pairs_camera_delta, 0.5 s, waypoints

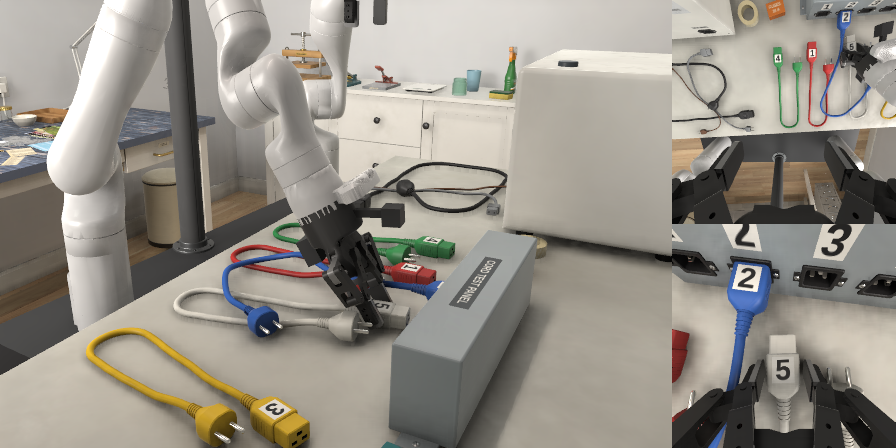R 51 104 837, 47 87 14, -34 32 -89, 44. L 47 -319 979, -1 94 34, -52 29 -80, 85. Camera 414, 1 -94 -34

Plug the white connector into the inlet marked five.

R: position x=+0 y=+0 z=+0 rotation rx=+0.0 ry=+0.0 rz=-0.1 grip=-43 | L: position x=+0 y=+0 z=+0
